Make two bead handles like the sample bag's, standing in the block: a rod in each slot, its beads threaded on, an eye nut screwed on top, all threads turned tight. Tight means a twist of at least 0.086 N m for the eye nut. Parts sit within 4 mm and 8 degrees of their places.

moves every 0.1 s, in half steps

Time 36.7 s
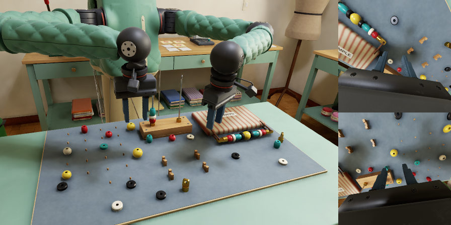C529 R476599403500600500404500471042e356543441 L536605412498600507431503428039e598553522

R425532441500520500500 L451518519512524507500
R424532442500518500500e467518509 L447518521511524508500
R425530445499518502500 L447516521513524509500
R421528445497518501500 L447516521513526509500
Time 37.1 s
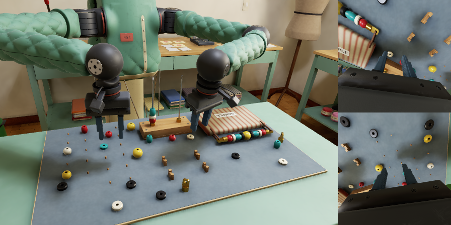C529 R459606390500600500401500485042e346546444 L525610416494598517419505442039e593556518

R419532444498518499500 L446518520513526509500
R423528441500518500500 L448516519513524509500
R424526440499518502500 L448516519512524511500
R431524439499516502500 L454516518510522510500
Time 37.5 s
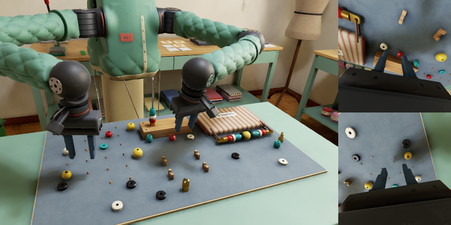C529 R443613377500600500400500498042e338550447 L514614420491596527409503458039e588561513

R437522440500516500500e500510500 L459514516510518510500
R455514450498514499500e510510494 L467508514507514508500
R467506464497510501500e513512493 L475506512505512507500
R485500482e516510493 L486500508
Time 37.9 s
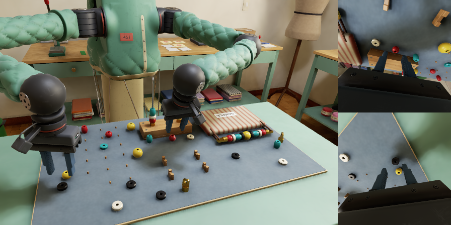C529 R433617367500600500400500507042e335551448 L507616422488594533405500468039e584564510

R496498495
hold
hold
L498518508
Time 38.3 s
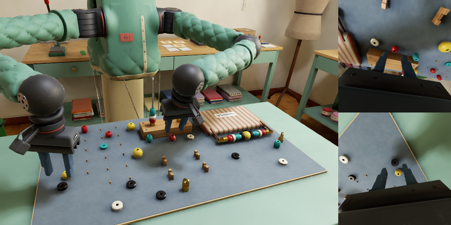C529 R433617367500600500400500507042e335551448 L507616422488594533405500468039e583564510

L496536516
L497542519
L499532515e491520495
L498524512
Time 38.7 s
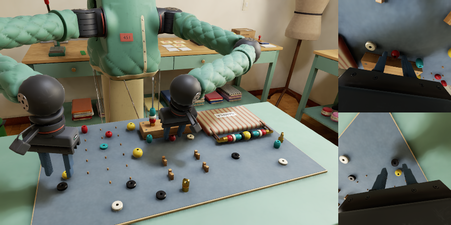C529 R433617366500600500400500507042e336551448 L506625425488594533405500467039e585568511

L498512508500500500481
L499506506
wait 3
L501498503500500500496
hold
hold
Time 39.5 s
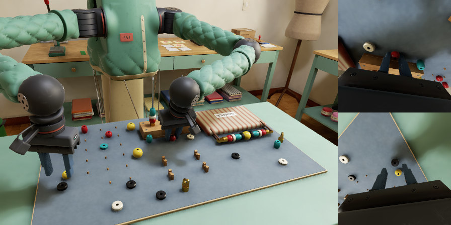C529 R433617367500600500400500507042e336551448 L506627425488594533405500468023e585569511

L503478504
L505454503500498500500
L512426502498494499500
L520410502498490499500
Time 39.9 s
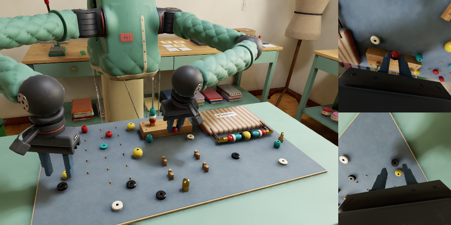C529 R433617366500600500400500507042e336551448 L507616425488594532406500465023e586565512

L525398505500484500500
L527394508500480500500
Re516508493 L525392513500476500500e516454513
L520392522500472500500e520452518
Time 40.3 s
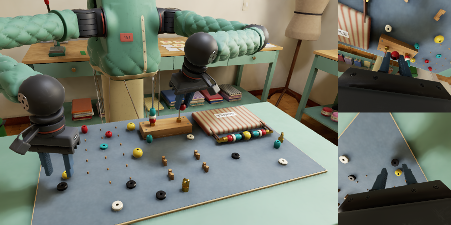C529 R433617367500600500400500507042e336551448 L513594427483594530413500450023e591555516

L510392531500470500500
L504394539499470502500
L496404548502470501500
L492420555502472501500
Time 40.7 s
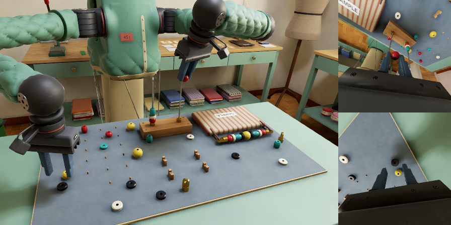C529 R433617367500600500400500507042e335551448 L513573435477594525426500432023e598545522

L489450553502478501500
L491476545501486503500
L495492529
hold
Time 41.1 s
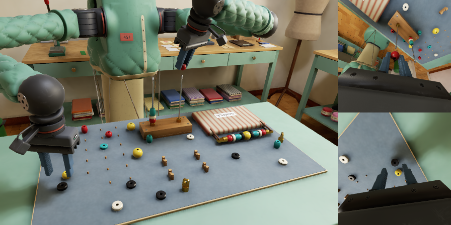C529 R433617367500600500400500507042e336551448 L511568443474594523433499426023e603543527

hold
hold
R498518504 L501510503e491504491
R498538504 L501520503
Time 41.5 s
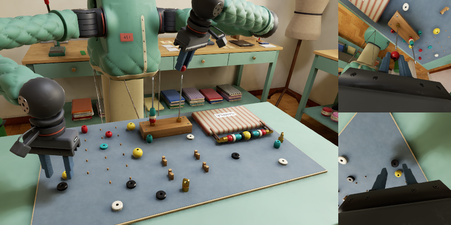C529 R433620367500600500400500507042e336552448 L511570443474594524432500426023e603542527

R499542502 L502524501
R502534501 L502522501
R501524503 L503512504
R500514504
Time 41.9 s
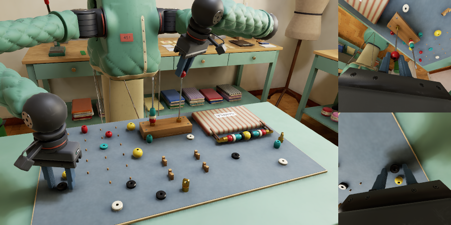C529 R433627366500600500400500507042e336555448 L511574443474593524433500426023e603545528

L500496504
R501498503
R502496501500500500480
hold
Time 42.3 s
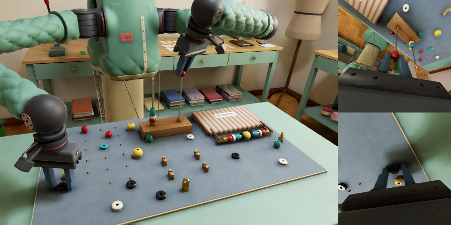C529 R433628366500600500400500507026e336556448 L511574443474594524433500426023e603545528

R501498503
hold
hold
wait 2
L501532503
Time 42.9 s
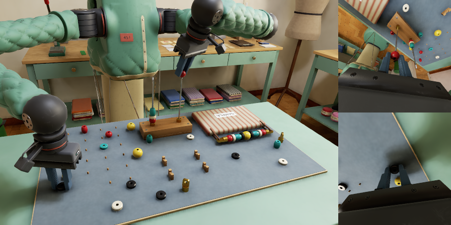C529 R433628366500600500400500507024e336556448 L511574443474594524433500426023e603545528

L501566503
L501572503
L502554501500500500514
L501530503
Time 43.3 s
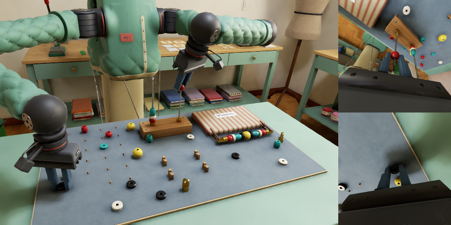C529 R433628367500600500400500507024e336556448 L511588443474593524432500426023e604552528

hold
hold
R501494503 L504496502
R504478505 L513502493498500499500
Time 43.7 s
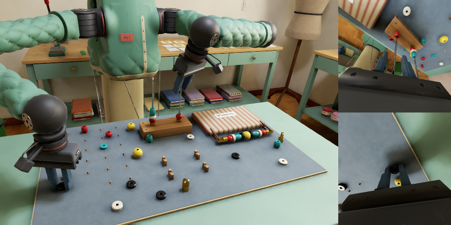C529 R433628367500600500400500507024e336556448 L511589443474593524432500426037e604553528

R509458509 L526508482497498496505
R521440523 L541516470496498495500
R535428540e518474492 L556520460494498494500e491504491
R546424553 L569526453493498492500e491500491
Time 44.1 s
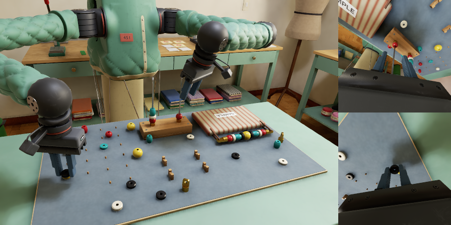C529 R437617371500600500400500507024e336552448 L519593436476595521433500425042e605553528

R551426560 L574526452493498492500
R553430566 L576528453493496492500
R554434564 L575526455491496491500
R556436568e533476486 L579526457491498491500
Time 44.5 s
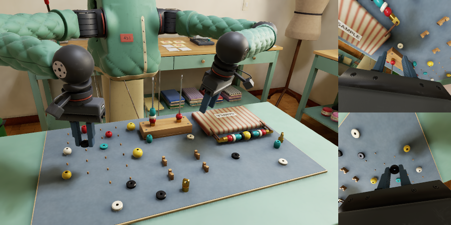C529 R448603384500600499400500507024e338546447 L535599426482597516435501424042e605554529

R557438570e535476485 L580526457493498492500
R555438569e532478488 L581524460493498492500
R555442571e537482486 L581526460491496491500
R556442572e540482485 L579524459491496491500
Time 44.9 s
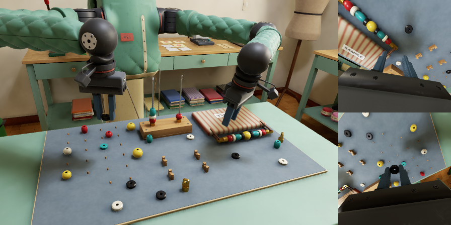C529 R460591398500600500400500507024e342540446 L553605416487599511437501423042e605554529

R558444573e545480484 L581524460493498492500
R558450573e547478485 L580522462493498492500
R560448574 L582522463493498492500
R559450576 L582520463490498492500
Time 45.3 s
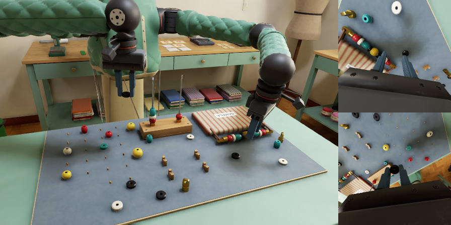C529 R472580413500600500400500507024e349534444 L570611408493600507438501422042e604555528

R561452577 L583520461490496492500
R560460574 L577520464493496492500
R557466570e558480486 L571518466493498492500
R546474557e550486488 L554512473
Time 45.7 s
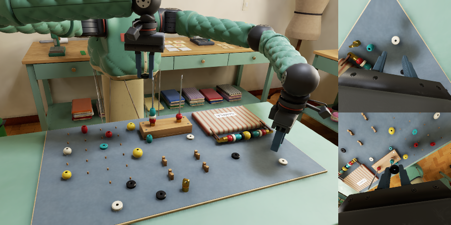C529 R484572429500600500400500507024e359529442 L587616399498600502440500420042e602557525

R532482541e539492492 L537506482496498495500
R517490523 L518502492
hold
hold
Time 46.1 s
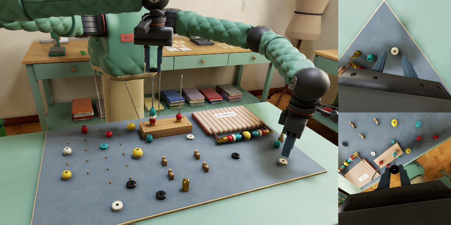C529 R489570434500600500400500507024e363527442 L592617396500600500440500420042e601557524

hold
hold
hold
hold
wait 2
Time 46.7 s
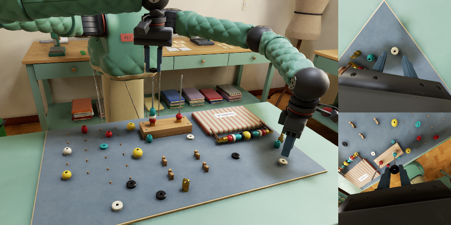C529 R489570434500600500400500507024e363527441 L592617396500600500440500420042e601557524

R499510502 L499518502
R499522502 L499538502
R501526503 L499544502
R501522503 L499536502
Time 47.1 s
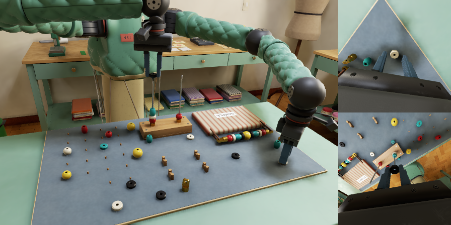C529 R489575434500600500400500507024e363529441 L592625396500600500440500420042e600560524

L499526502
L500514504
R501496503 L500502504
hold
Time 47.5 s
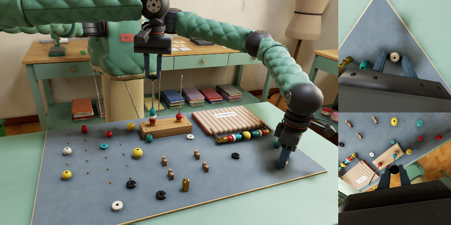C529 R489576434500600500400500507024e363530441 L592628396500600500440500420042e600562524

hold
L499498502500500500480
L499498502
L499498502
hold
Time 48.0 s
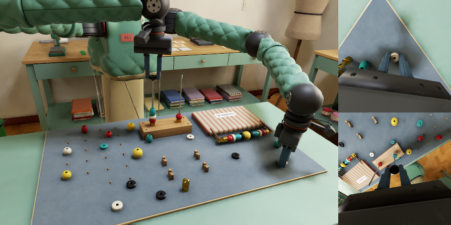C529 R489576434500600500400500507024e363530441 L592628396500600500440500420025e600563524

hold
L501498503500500500496
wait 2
R501530503
R501560503
R499566502e505538491
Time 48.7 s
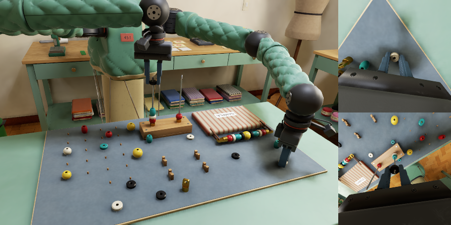C529 R489582434500600500400500507024e363533440 L592628396500600500440500420025e600563524

R499548502500500500515e508526493
R500528504e507516495
hold
hold
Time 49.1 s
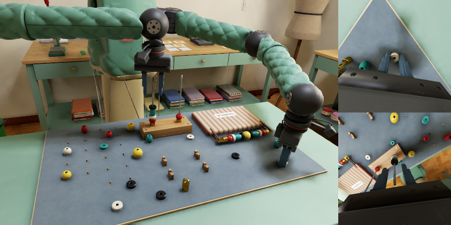C529 R489589434500600500400500507039e362536440 L592628396500600500440500420025e600562524

R500496500 L498494504
R499498490 L495478504
R496498477 L492458507500498500500
R495500468 L472438517500496500500
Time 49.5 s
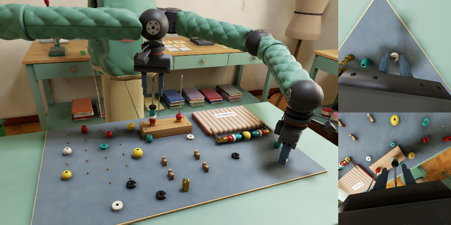C529 R489590432500600500400500507039e362536440 L592626396500600500440500420025e600560524

R494504458500500500508 L452426526499492502500
R488510448 L438424534499490502500
R485518439 L430424539500490500500
R483526440 L424432543502492501500
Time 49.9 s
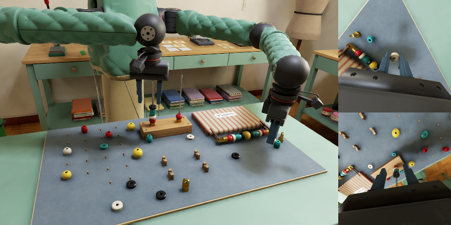C529 R486592420500600501400500507047e361538440 L579609403500600499446500416025e605553528

R482532442 L424436543502492501500
R482538445 L420436545502490501500
R482544449e507526495 L418438546502490501500
R482548458e505528496 L417438548499490502500
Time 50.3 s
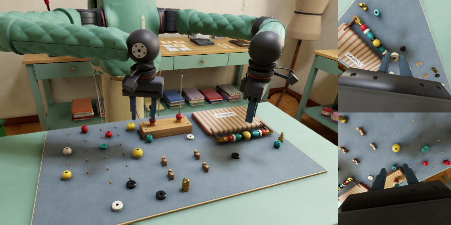C529 R482601408500600501400500507047e360543440 L562596412501600500452500412025e607547531

R483550465e507530495 L418442549499490502500
R487550477e509528496 L420446550502490501500
R491544484 L418446549502492501500e486482488
R494534490 L419450551502492501500e486480488
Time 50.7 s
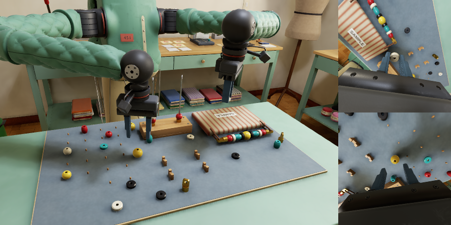C529 R479612402500600501400500507047e359547440 L544585421500600500458500409025e607542532

R496524495 L418446553500492500500e484474487
R498514504 L416454554499492502500e484482487
L417454552501492503500
L421460552502492501500
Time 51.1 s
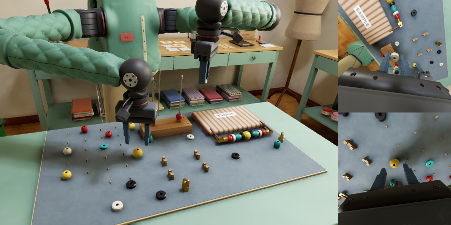C529 R479616401500600500400500507047e358549440 L527575432500600499463499407025e605535531

R502496501 L424468554
L441476545500496500500
L458484534
L480492521
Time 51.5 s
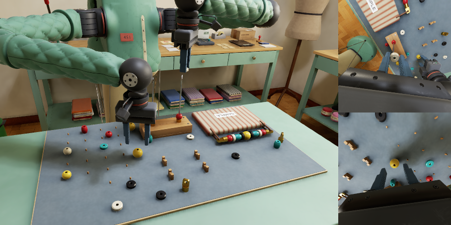C529 R479616401500600500400500507047e359549439 L513570441501600500467500406025e602532529

hold
hold
hold
R501518503 L499510502
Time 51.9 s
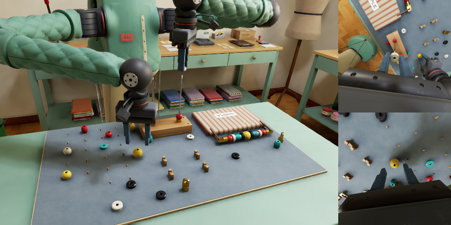C529 R479616401500600500400500507047e359549439 L513570442500600500466500406025e602532529

R499538502 L499522502
R499544502 L502528501
R501536503 L504530502
R503524504 L503544504
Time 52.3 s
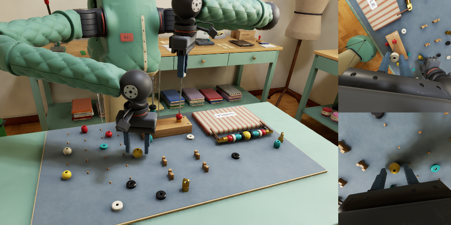C529 R479625401500600501400500507047e359553439 L512576441500600500466500406025e603535529

R501512503498500499480 L500556504
R501504503 L500556504e499534493
L501546503500500500514e500526496
R501498503 L501526503
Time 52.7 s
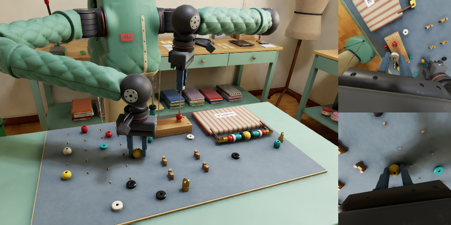C529 R479627401500600500400500507030e359554439 L512588442500600500466500406025e604540529

hold
L501498503
hold
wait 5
L504496502
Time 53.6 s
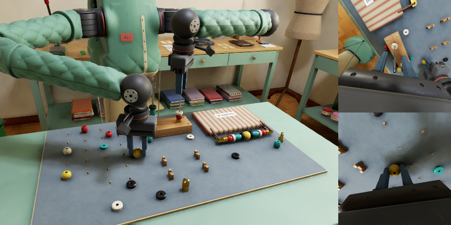C529 R479627401500600500400500507030e359554439 L512589442500600500466500406039e604541529

hold
hold
hold
R501484503 L520500497500498500500
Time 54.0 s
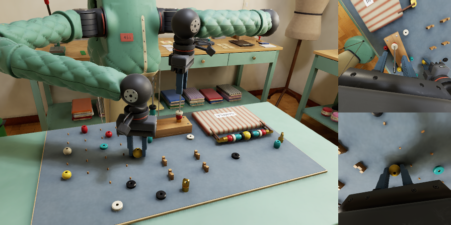C529 R479627401500600500400500507030e359554439 L513589441500600500466500406039e604541529

R500466504 L542504491500496500497
R501442507 L569512483499494502500
R503428511 L586518476499492502500
R504418518 L596522471500488500500
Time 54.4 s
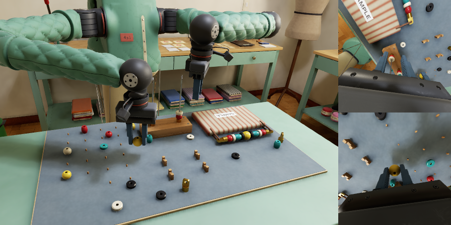C529 R479615402500600500400500507030e358550440 L528593437499600500472500404036e609544534

R504416525 L595526468500488500500
R503412531e509464500 L598530467498488499500
R507416538 L598532467498490499500
R509416542 L595530468498490499500
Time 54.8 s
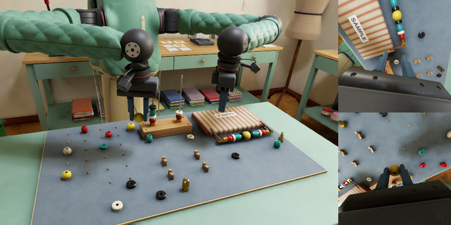C529 R480597409500600500400500507030e357542441 L549600429500600500480500402036e613548539

R511420547 L598532467500488500500
R512422550 L599532470500488500500
R514424553 L600534471498490499500e502520501
R517426557 L601532473498490499500
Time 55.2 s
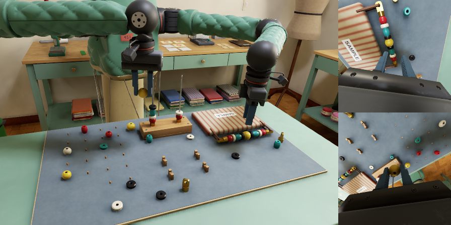C529 R482581419500600500400500507030e357535441 L570607422499600500488500401036e615552541

R517430560 L598530476498490499500
R522440560 L598532479500490500500
R524450556e531478497 L593528480500492500500
R522468547e531482497 L573520488498494499500
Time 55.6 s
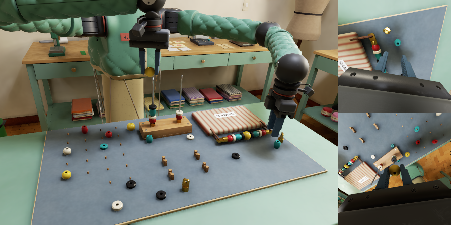C529 R487570431500600500400500507030e361528442 L591614418499600500494500400036e616555543

R517482535 L550514493499496497500
R508490518 L526504498
R501496507
hold
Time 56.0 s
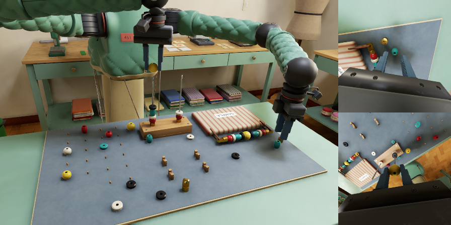C529 R489569434500600500400500507030e363526442 L596616417500600500496500400036e616556543

L497496501
hold
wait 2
L497496501
hold
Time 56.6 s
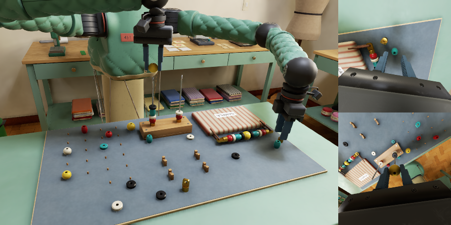C529 R489569434500600500400500507030e363526442 L596616417500600500496500400036e616556543

hold
hold
R499510502 L498518504
R497522501 L498538504
R497530501 L499546502
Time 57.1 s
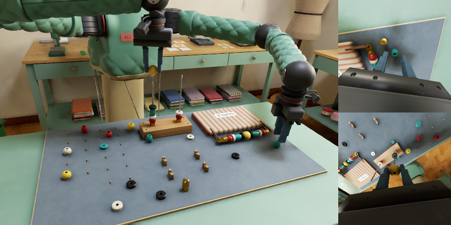C529 R489571434500600500400500507030e363528441 L595620417500600500496500400036e616558543

R499532502 L500536500
R499548502 L499524502
R499566502 L498514504500500500481
R499568502e509534491
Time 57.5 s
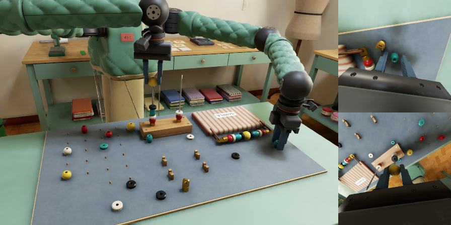C529 R489582434500600500400500507030e362533440 L595627417500600500496500400036e616561543

R498554504500500500514 L499500502
R498530504 L499498502
R499510502
hold
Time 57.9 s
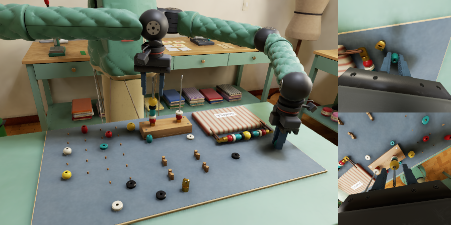C529 R488590434500600500400500507044e362536440 L595627417500600500496500400019e616561542

hold
hold
R500498488 L495478504
R502500471 L485458506498502499500
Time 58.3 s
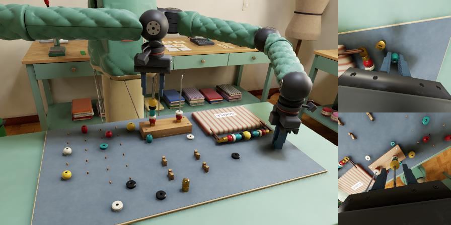C529 R489590433500600500400500507044e362536440 L595626417500600500496500400019e616561543

R505502453 L463438509498504499500e492476489
R506504439 L438430516500506500500e492474486
R507510429e520512493 L422424521500508500500e488472484
R508516422 L411426524502510501500
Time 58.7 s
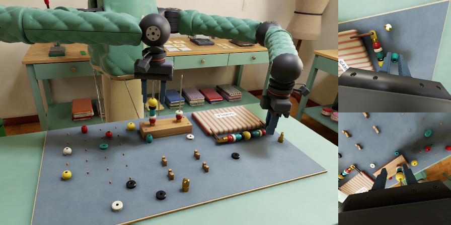C529 R490592420500600500400500507044e365537439 L584612420500600500491500400019e617554543

R509522418 L409428525502510501500
R509526418 L408430527500508500500
R509528421 L409434528499508502500
R510530423 L408434530499510502500
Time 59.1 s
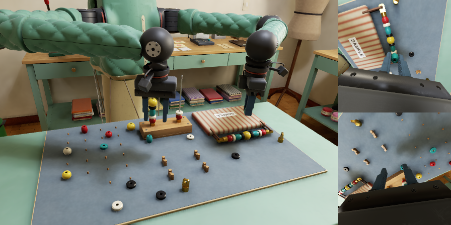C529 R492598402500600501400500507044e370541437 L564598425500600499485500401019e615547542

R508532422 L407434531502510501500
R508534422 L406432530502510501500
R510536423e559524489 L405436532500510500500
R509534425 L407440531500510500500
